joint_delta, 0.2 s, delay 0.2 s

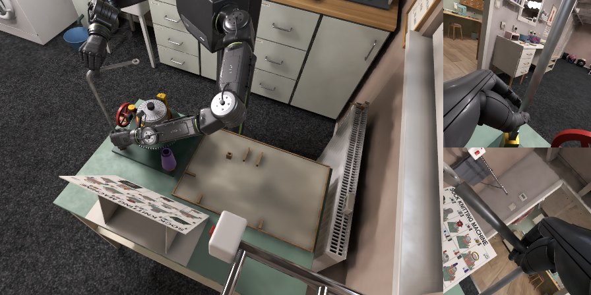R joints 80 16 -66 99 44 -51 27, 563 131 411, 46 34 -82, 43 72 54, 0, tips 8 44 99, 15 40 103, 5 38 52, -8 36 47, -18 35 43. L joints 67 50 -99 86 32 7 107, 590 124 137, 5 -85 -53, -100 -1 -8, 2, tips 14 -28 104, 15 -47 106, 6 -38 53, -9 -36 47, -18 -35 43. Torso joints 712. Base. Camera 644 853 981, -35 -43 -83, -81 59 4

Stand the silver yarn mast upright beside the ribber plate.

R498505487502492512510500t515524483i503485492m500499500r500500500l500500500 L488495505488499507494498t503479492i503521490m500500500r500501500l500501501 B500500500
